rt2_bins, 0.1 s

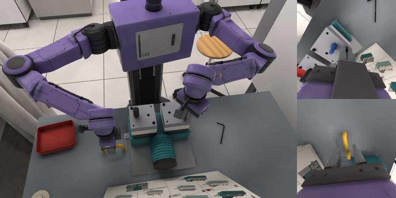R 427 -291 60, 0 0 -100, -99 17 0, 39. L 452 0 171, 0 0 -100, 91 42 0, 8. Base. Camera 770 -243 807, -56 17 -81, 30 95 -1

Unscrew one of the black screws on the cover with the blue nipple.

0 128 128 128 128 128 128 148 128 128 128 128 128 128 255 128 128 128
